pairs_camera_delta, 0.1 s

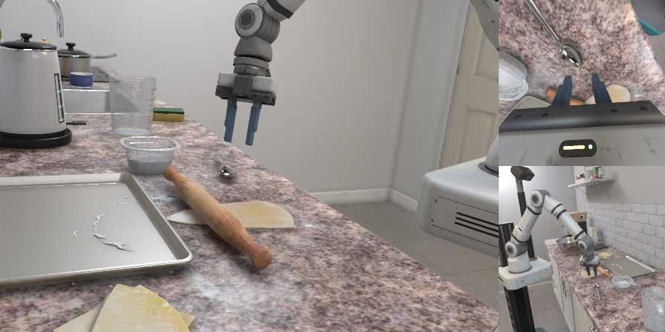R -20 -56 1051, -16 99 -2, 96 15 -23, 32. Camera 309, 9 -96 -26

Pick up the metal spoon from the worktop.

position x=-11 y=+0 z=+25 rotation rx=-0.2 ry=-9.2 rz=-2.4
